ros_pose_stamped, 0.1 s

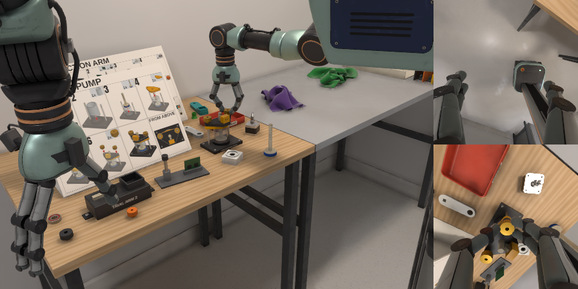R 537 -445 116, 0 0 -100, -99 -15 0, 18, tips 0 -17 145, 12 17 146, -12 18 147. L 376 356 265, 0 0 -100, 0 -100 0, 126, tips 0 75 145, 12 -74 147, -12 -74 147. Base. Camera 4 639 586, 42 -79 -45, -89 -45 -5
right_pose: {position: {x: 0.5370, y: -0.4448, z: 0.1165}, orientation: {x: 0.759, y: -0.652, z: -0.001, w: 0.000}}
right_gripper: {position: 0.0177}
right_thumb: {thumb_x: 0.0000, thumb_y: -0.0175, thumb_z: 0.1451}
right_index: {index_x: 0.0115, index_y: 0.0169, index_z: 0.1463}
right_middle: {middle_x: -0.0115, middle_y: 0.0177, middle_z: 0.1470}
left_pose: {position: {x: 0.3763, y: 0.3560, z: 0.2652}, orientation: {x: 1.000, y: 0.000, z: -0.001, w: 0.000}}
left_gripper: {position: 0.1261}
left_thumb: {thumb_x: 0.0000, thumb_y: 0.0751, thumb_z: 0.1454}
left_index: {index_x: 0.0115, index_y: -0.0741, index_z: 0.1465}
left_middle: {middle_x: -0.0115, middle_y: -0.0741, middle_z: 0.1465}
base: {forward: 0.0000, left: 0.0000, turn_left: 0.000}

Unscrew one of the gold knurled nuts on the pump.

right_pose: {position: {x: 0.5368, y: -0.4445, z: 0.1164}, orientation: {x: 0.841, y: -0.541, z: -0.002, w: 0.001}}
right_gripper: {position: 0.0027}
right_thumb: {thumb_x: 0.0000, thumb_y: -0.0110, thumb_z: 0.1431}
right_index: {index_x: 0.0115, index_y: 0.0134, index_z: 0.1450}
right_middle: {middle_x: -0.0115, middle_y: 0.0107, middle_z: 0.1444}
left_pose: {position: {x: 0.3764, y: 0.3560, z: 0.2652}, orientation: {x: 1.000, y: 0.000, z: -0.001, w: 0.001}}
base: {forward: -0.0001, left: -0.0001, turn_left: 0.000}
